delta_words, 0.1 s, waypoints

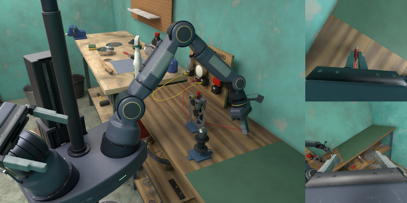R -210 309 386, 96 29 -1, -9 26 -96, 110. L 408 620 840, 30 92 -25, -64 0 -77, 11. Base. Camera 664, 0 49 87, 100 0 0

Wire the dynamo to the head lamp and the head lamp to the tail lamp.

R right 0 L left 16 up 29 away 37 ccw 5 close 11 B500500499
